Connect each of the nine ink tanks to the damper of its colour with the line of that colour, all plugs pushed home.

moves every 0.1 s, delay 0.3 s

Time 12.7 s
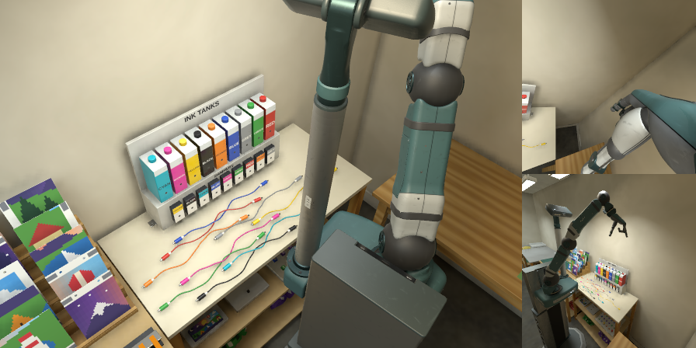C547 R583601505499600500509500600072t515488623i516605624m506544574e581618421

B500500567
B500500571
B500500574
B500500577
R499499499 B500500579
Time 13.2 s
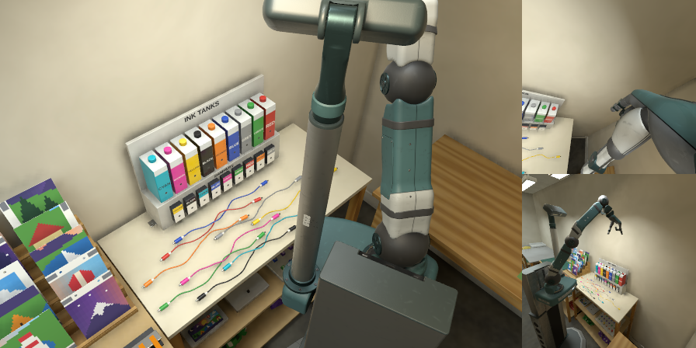C547 R550601505499600500485500599072t515488623i516605624m506544574e569618422

B500500581
B500500583
B500500584
B500500584
B500500584
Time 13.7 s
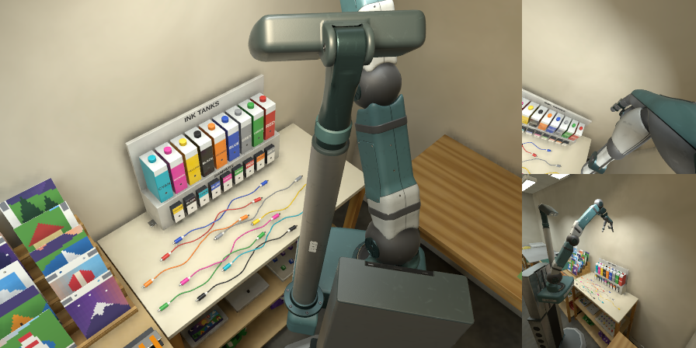C547 R510600494499600499457500590072t515488623i516605624m506544574e552618421

R500500500 B500500583
B500500583
B500500581
B500500579
B500500577
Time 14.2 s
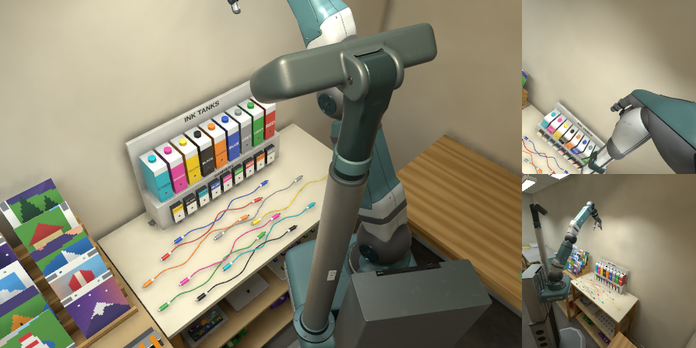C547 R473601469499600499430500572072t515488623i516605624m506544574e537618413

B500500573
B500500569
B500500566
B500500562
R501500500 B500500557
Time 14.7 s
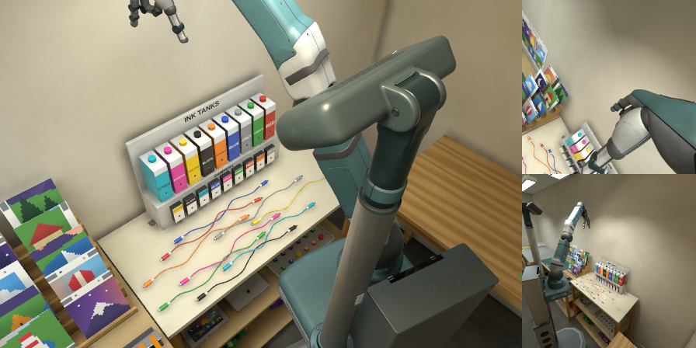C547 R448601437500600499412500548072t515488623i516605624m506544574e525618402

B500500552
B500500546
R500500501 B500500541
B500500536
B500500530
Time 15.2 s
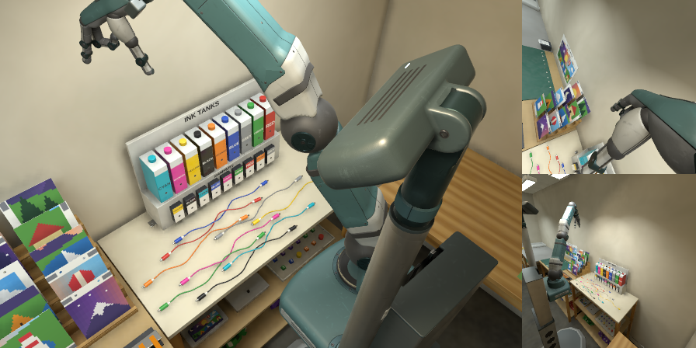C547 R436601409500600499404500528072t515488623i516605624m506544574e519618391

B500500523
R500499501 B500500516
B500500510
hold
R501500500
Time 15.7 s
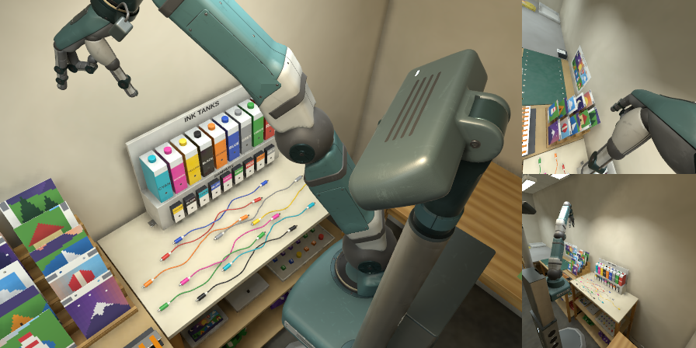C547 R432600394500600499401500517072t515488623i516605624m506544574e516618385

hold
hold
hold
R502505503t500505501i499495501
R506511508501501500500t500512501i499489501
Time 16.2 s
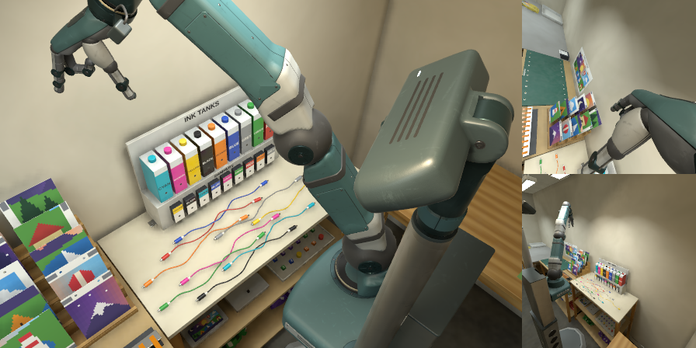C547 R431600392500600499401500515072t515488623i516605624m506544574e515618384

R514518514501502500500t500513501i500488501
R518526519502502500500t500512499i500487495
R520534523503503500500t500511493i500487488
R521538527503504499500t500513485i501487483
R523539528503504498500t500511484i501489487
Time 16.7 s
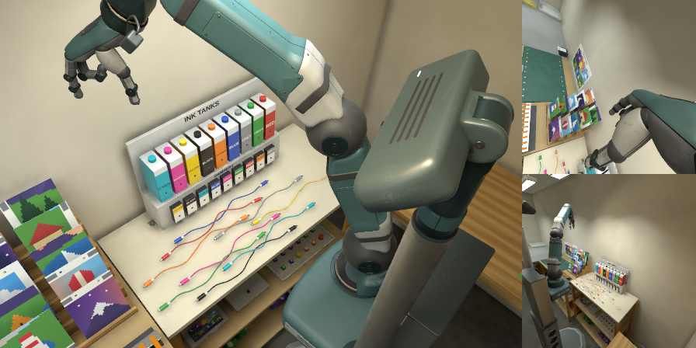C547 R435607397500600500402500517054t515500624i515593625m506544574e528612383

R523540528503504498500t501509488i501490493
R523540528503504498500t501512494i501490498
R523539528503504498500i501495500
R523539529503505498500t500504499i500495500
R524539529502505498500i500497500
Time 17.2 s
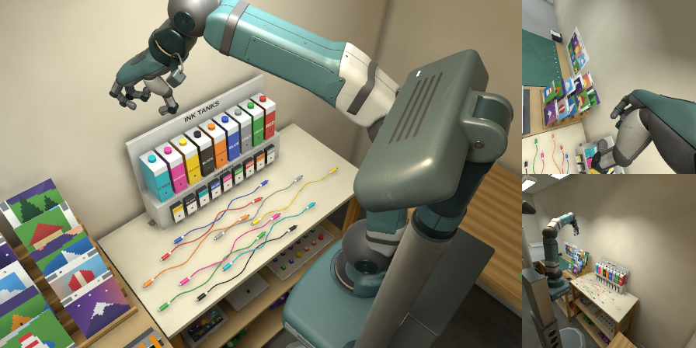C547 R447628410502600505403501524027t516517608i516574608m506544574e552608380

R524538529502505498500t500499500
R523538529503505499500t501502500i500499500
R523539529503505499500t501504500
R524539528502505498500i501496499m500500499
R524538528502506498500t500502500i500499500m500500501
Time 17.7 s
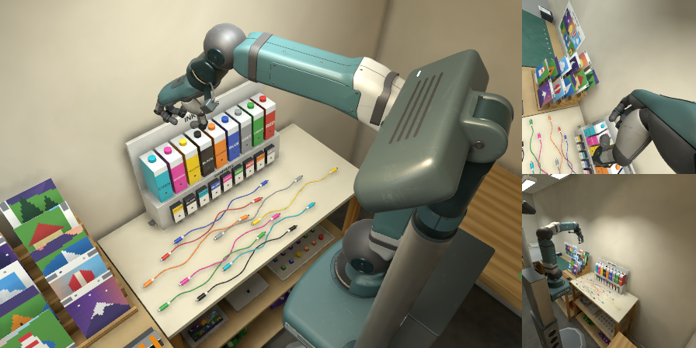C547 R459649425506599509406503533017t516523606i517567608m506543574e563608375

R524538529503506499500t500503499i501496499m500500499
R524539529503505499500t500500501i500502500m500500501
R524539528504505499500t500499500
R524539529504506499500
R524538529503506499500t500499500
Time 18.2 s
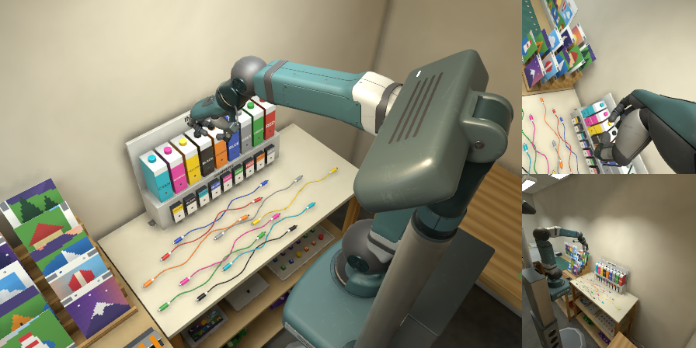C547 R472671440509599512410503543011t517528606i518565607m506543574e566608372

R524538528504506499500
R524539528504505499500
R524539528504505499500
R524538528504506499500
R524539528504506499500
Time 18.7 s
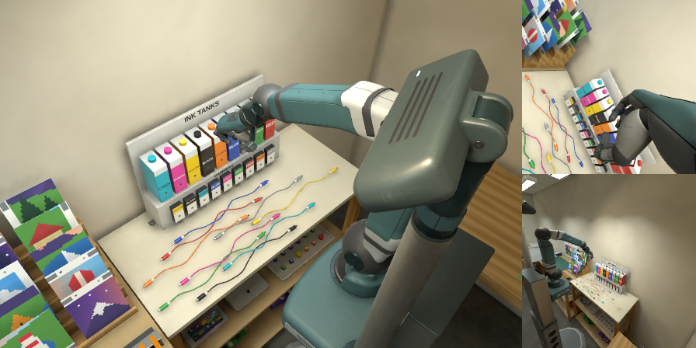C547 R484692454512598517415501552014t517527606i518567607m506543575e562608373

R524539528504505499500
R524539528504505498500
R524539528503505498500
R524539528503505498500
R524539528504505498500
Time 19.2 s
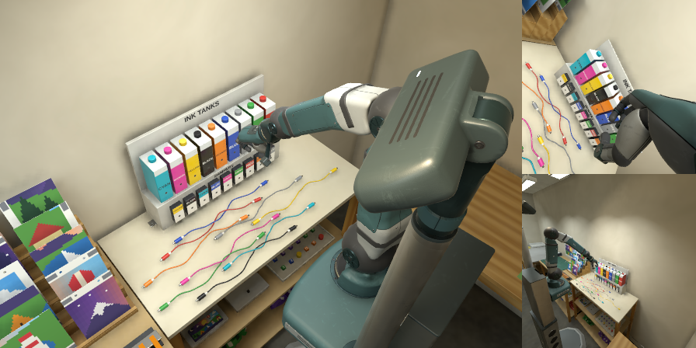C547 R497713469516596522420499560014t517527606i518567607m506543575e553608383

R523539528504504498500
R523539528504504498500
R523540528504504498500
R523540527503504498500
R523540527503504498500
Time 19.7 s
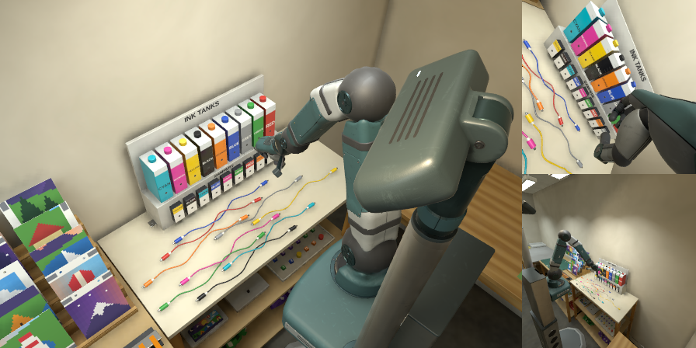C547 R510735483521594526426498567014t517527606i518567607m506543575e544612404

R523540527503503497500
R523540527502503497500
R523540527502503497500
R522540527502503497500
R522540526502503497500
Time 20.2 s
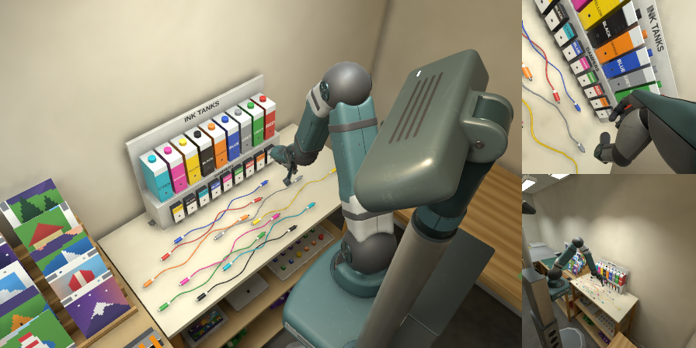C547 R522757498527592528431498572014t517527606i518567607m506543575e541625428

R521540525502502497500
R519539524502502497500
R516535520
R512529515501501498500
R508521509501501499500
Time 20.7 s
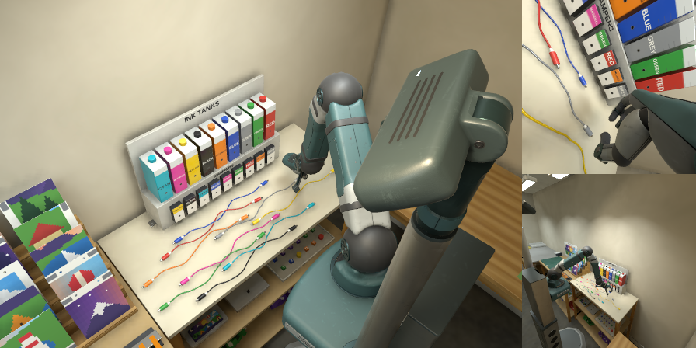C547 R534779511533590529434500575014t517527606i518567607m506543575e543644447

R504515505
R502508502
hold
hold
hold
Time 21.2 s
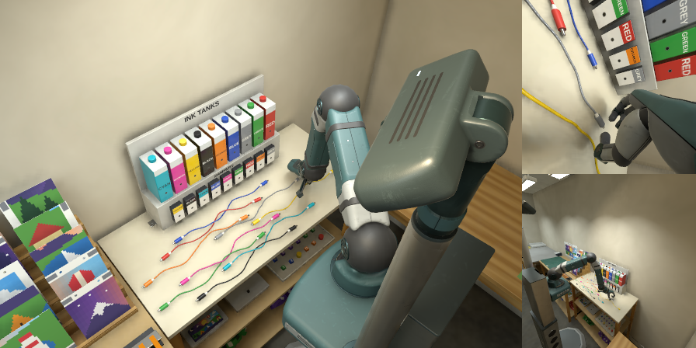C547 R539791518536589530436500577014t517527606i518567607m506543575e545658456

hold
R498499501
R498499502
R497500503501499500500
R497500503
R497500503
R497499503
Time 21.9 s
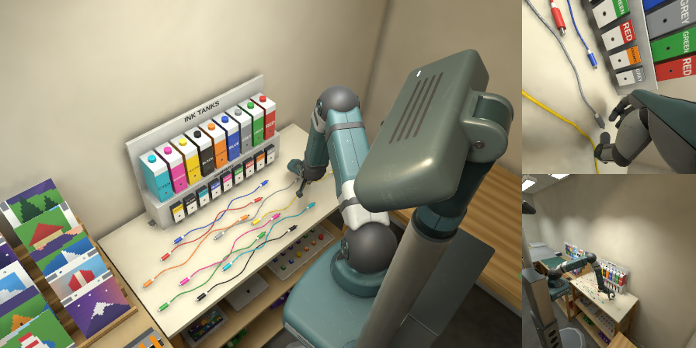C547 R539791518536589530436500577014t517527606i518567607m506543575e545659456

R497500502
R497500502500499500500
R498500502
R499500501
R499501501
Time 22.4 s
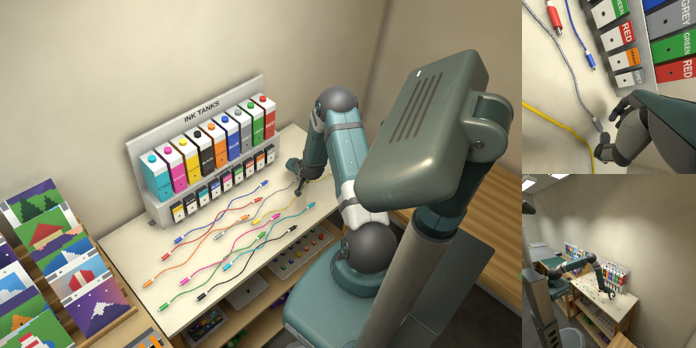C547 R537791520535588531435499576014t517527606i518567607m506543575e544660456

R499501501
hold
R499500501
hold
R500501500
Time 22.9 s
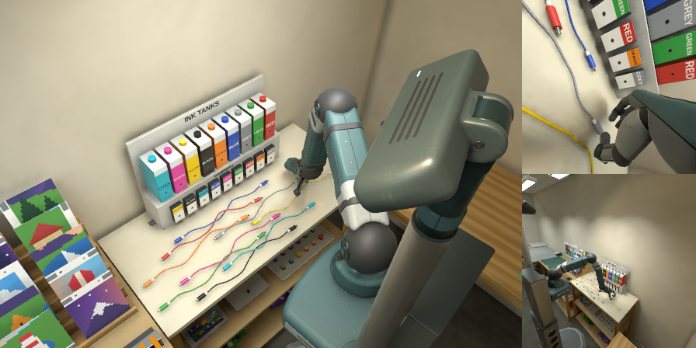C547 R537792520535588531435500576014t517527606i518567607m506543575e544660456

R500506500
R500510500
R500512500
R500512500
R500510499
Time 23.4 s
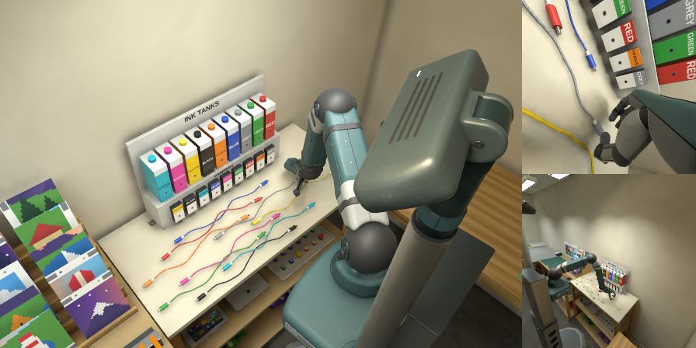C547 R536793521535588531435499576014t517527606i518567607m506543575e544661457

R500506500
R500503500
Ri499500501
hold
hold
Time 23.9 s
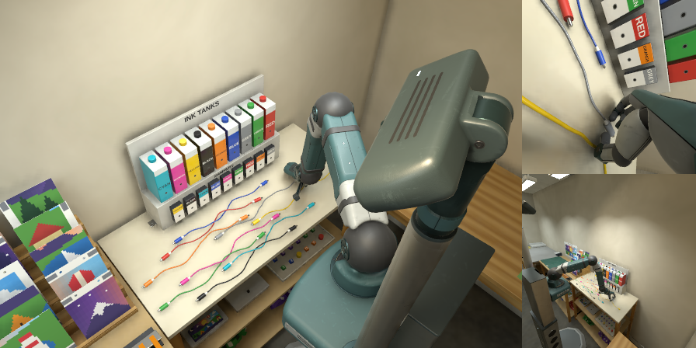C547 R536798521535588531435500576014t517527606i518567607m506543575e544666458

Rt501505500i500496501
hold
Ri501496500
Ri500495500
Rt500501500
Rt500498500i501496500
Rt500496500i501496500
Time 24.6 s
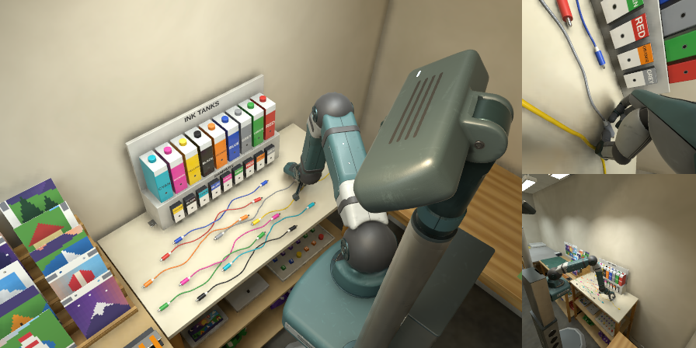C547 R536798521535588532435499576008t518531606i518564607m506543575e543666458

Ri501496501
Ri500496501
Ri500496501
Ri500496501
Ri500496500
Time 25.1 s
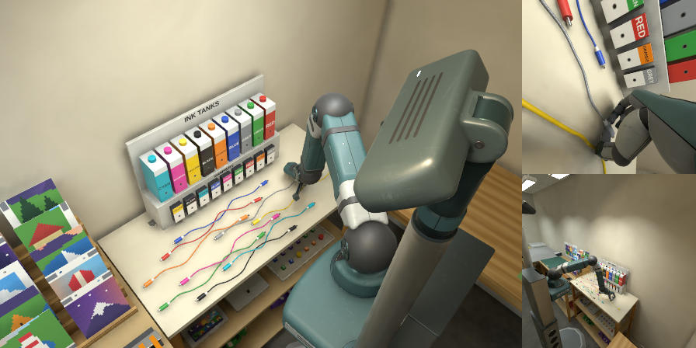C547 R536798521535588531435499576007t517529606i519559607m506543575e544666458

Ri500496500
Rt500502500i500499500
Rt500507498i501495497m500500497
Rt501512496i502491495
Rt501512495i502489494m500500497
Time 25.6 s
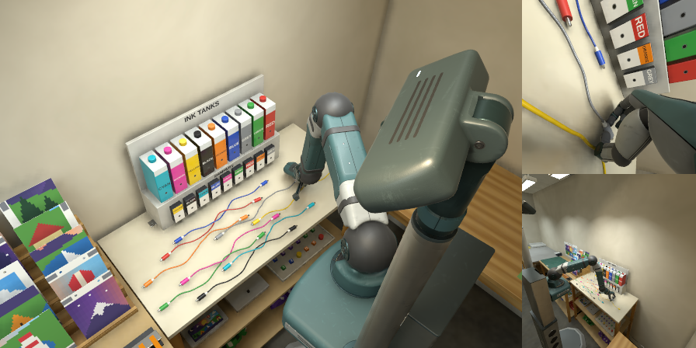C547 R536798521535588531435499576006t517528606i519554607m506543574e544666458

Rt501512494i502486492m500500497
Ri502487492m500500497
Rm500500497
hold
Ri503486492m500500497
